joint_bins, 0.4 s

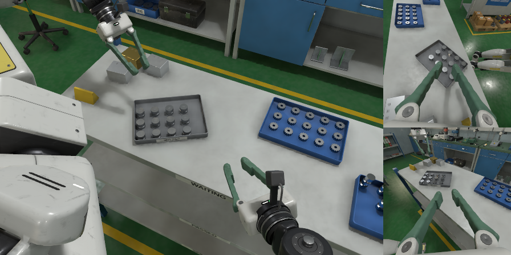R joints 94 14 -51 115 -61 -12 -104, 473 162 198, 4 91 -40, 99 1 12, 26. L joints 74 118 -54 97 -60 66 -152, 343 602 177, 30 -70 -65, -91 -41 2, 26. Torso joints 415. Camera 268 -110 767, 20 58 -79, 95 -33 0

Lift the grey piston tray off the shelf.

125 89 105 87 147 99 115 54 61 129 149 115 133 147 72 53 128
